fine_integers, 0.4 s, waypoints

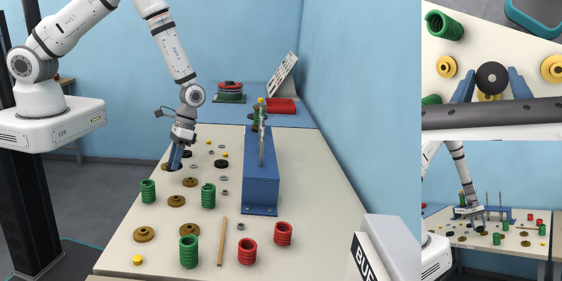R 510 53 66, -16 -35 -92, -61 77 -19, 50. Base. Camera 928 -724 507, -32 87 -38, 94 35 1
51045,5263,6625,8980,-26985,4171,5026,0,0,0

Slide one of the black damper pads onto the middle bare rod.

55463,8283,9385,-2145,-30405,2419,3600,6,0,1
